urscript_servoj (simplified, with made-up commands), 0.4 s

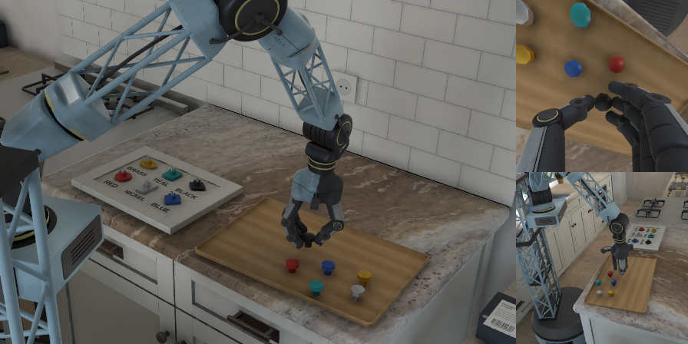R joints 63 51 28 101 -30 40 -115, 550 -437 985, -1 8 -100, -9 99 8, 27, tips 0 -24 175, 30 19 176, 0 26 178, -30 18 176. Torso joints 680. Camera -863 -718 1913, 85 25 -47, 29 -96 2
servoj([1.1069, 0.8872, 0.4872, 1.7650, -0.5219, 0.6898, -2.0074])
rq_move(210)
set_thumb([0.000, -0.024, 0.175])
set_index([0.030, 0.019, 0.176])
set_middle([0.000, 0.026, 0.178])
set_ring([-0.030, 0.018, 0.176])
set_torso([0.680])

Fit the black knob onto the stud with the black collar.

servoj([1.0687, 0.8691, 0.5349, 1.7835, -0.5589, 0.7215, -2.0896])
rq_move(235)
set_thumb([0.000, -0.017, 0.173])
set_middle([0.000, 0.017, 0.176])
